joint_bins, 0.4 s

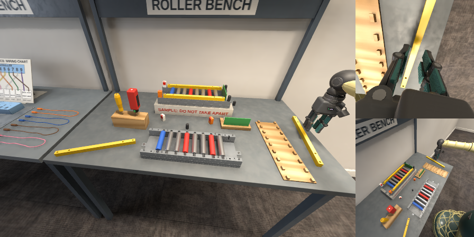R joints 107 57 74 82 99 91 -153, 821 -482 84, -1 0 -100, -5 -100 0, 30. Torso joints 531. Base. Camera 134 21 543, 77 20 -61, 25 -97 0

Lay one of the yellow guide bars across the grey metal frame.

124 129 126 129 127 122 128 77 128 128 128 128
